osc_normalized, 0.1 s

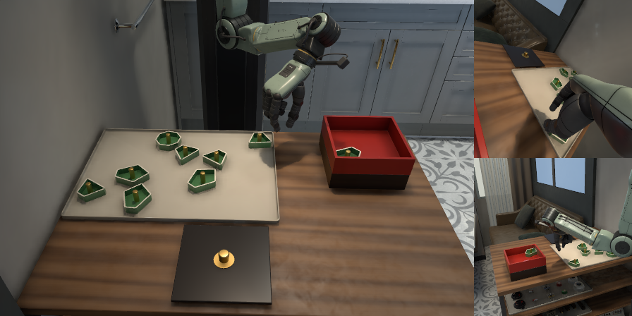R 433 225 111, 12 1 -99, 63 -77 7, 10, tips 19 35 148, 21 77 150, 8 52 89, -13 48 80. Camera 1348 238 707, -78 -12 -62, -15 99 0

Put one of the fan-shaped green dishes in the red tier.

[-0.077, -0.104, -0.036, 0.019, -0.018, -0.027, 0.82, 0.000, 0.000, 0.000, 0.000, 0.000, 0.000, 0.000, 0.000, 0.000, 0.000, 0.000, 0.000]
